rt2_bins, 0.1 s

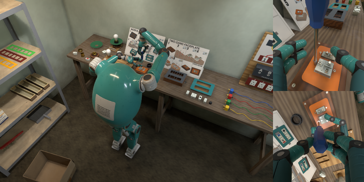R 500 63 1037, 0 1 -100, -94 34 0, 15, tips 0 -15 145, 12 17 146, -12 16 146. L 491 68 914, 37 -87 -33, -92 -39 -1, 44, tips 0 31 146, 12 -30 147, -12 -30 147. Base. Camera -874 -666 2171, 59 34 -73, 50 -87 0

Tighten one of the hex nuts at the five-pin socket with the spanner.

0 128 128 128 128 128 128 254 128 128 128 128 128 128 128 128 128 128 128 128 128 128 128 183 128 126 128 128 131 128 128 130 128 128 128 128
